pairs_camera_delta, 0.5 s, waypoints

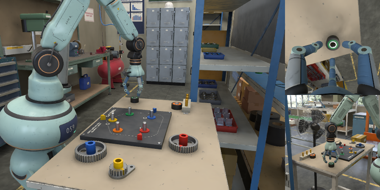R -38 -15 1179, 0 96 27, -44 -24 87, 60, tips 0 -38 147, 33 19 147, -33 19 147. Base. Camera 359, 0 -96 -27

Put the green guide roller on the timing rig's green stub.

position x=-5 y=+35 z=+5 rotation rx=-0.1 ry=+4.9 rz=+1.4 grip=-1 thumb thumb_x=+0 thumb_y=+0 thumb_z=+0 index index_x=+0 index_y=+0 index_z=+1 middle middle_x=+0 middle_y=+0 middle_z=+0 | base forward=+0 left=+0 turn_left=+0.0
